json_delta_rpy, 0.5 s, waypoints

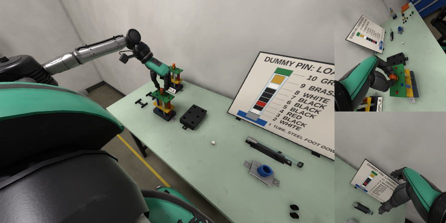R 564 -88 1314, 0 0 -100, 100 0 0, 96, tips 15 -12 123, 21 106 124, 4 106 125, -13 107 122, -28 104 102. L 418 357 1026, 1 -1 -100, -33 94 -1, 9, tips 14 -33 124, 23 -58 126, 7 -57 126, -11 -43 56, -22 -42 51. Base. Head 39 43. Camera 101 51 1338, 51 45 -73, 62 -78 -5

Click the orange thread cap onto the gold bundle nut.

{"right": {"position": {"x": 0.0, "y": 0.2, "z": 0.1}}, "left": {"position": {"x": 0.2, "y": 0.6, "z": 0.1}, "rotation": {"roll": 0.1, "pitch": 0.0, "yaw": 0.0}, "grip": 0.19, "thumb": {"thumb_x": 0.1, "thumb_y": 6.0, "thumb_z": 0.2}, "index": {"index_x": -0.3, "index_y": -7.0, "index_z": 0.2}, "middle": {"middle_x": 0.0, "middle_y": -7.1, "middle_z": 0.1}, "ring": {"ring_x": 0.2, "ring_y": 0.1, "ring_z": 0.0}, "little": {"little_x": 0.2, "little_y": 0.5, "little_z": 1.0}}}
